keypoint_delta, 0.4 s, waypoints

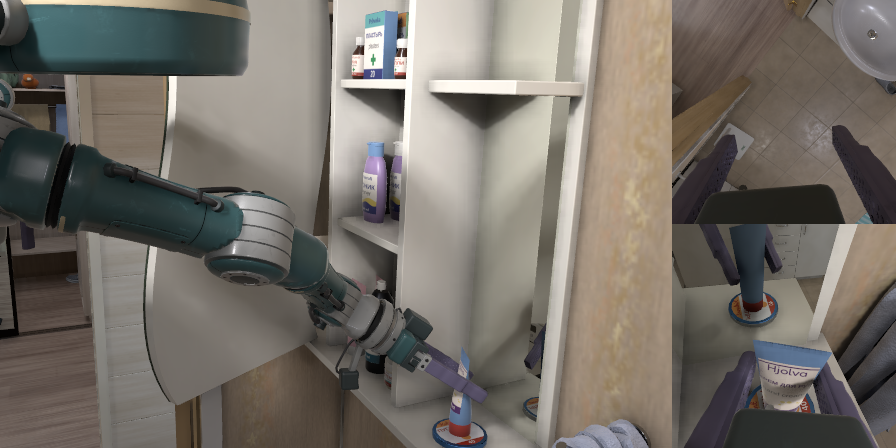R 193 393 777, 83 55 10, 12 0 -99, 46. L -534 255 976, 0 100 0, 94 0 -34, 80. Camera 473, 1 22 98, 100 -2 0

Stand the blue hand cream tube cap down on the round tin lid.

R499500500498500516502500484 L500500500
